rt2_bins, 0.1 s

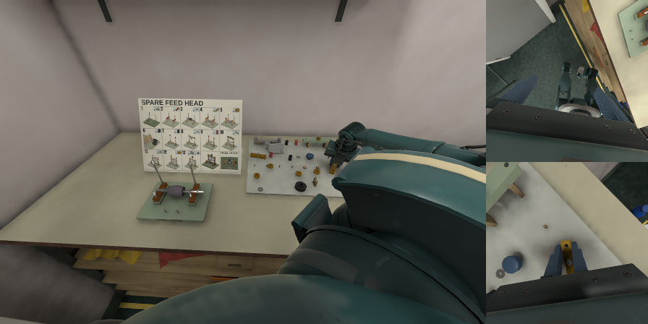R 221 -717 866, 11 -39 -91, -97 -25 -1, 18. L 305 177 1165, 0 0 -100, 0 -100 0, 110. Base. Head -42 40. Camera 92 -57 1326, 57 -51 -64, -67 -74 0

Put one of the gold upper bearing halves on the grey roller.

0 128 129 132 128 128 128 255 128 128 128 128 128 128 0 128 128 128 128 128
